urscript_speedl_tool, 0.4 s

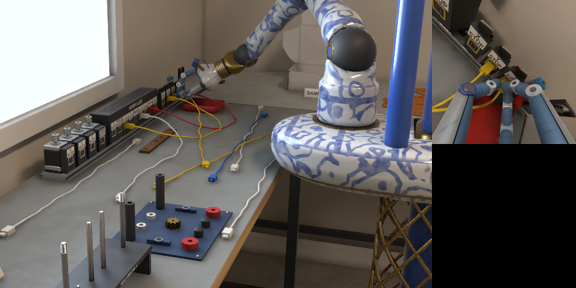R -109 471 2005, -84 52 16, 3 -24 97, 5, tips 0 -13 145, 4 1 141, -7 12 145. Base. Camera 527, 1 31 95, 100 -2 0

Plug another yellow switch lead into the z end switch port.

speedl(in_tool([0.007, 0.001, 0.004, 0.00, 0.00, 0.00]), a=5)
rq_move(237)
set_thumb([0.003, -0.042, 0.020])
set_index([0.048, 0.026, 0.025])
set_middle([-0.047, 0.036, 0.027])
set_base([-0.001, 0.000, -0.002])
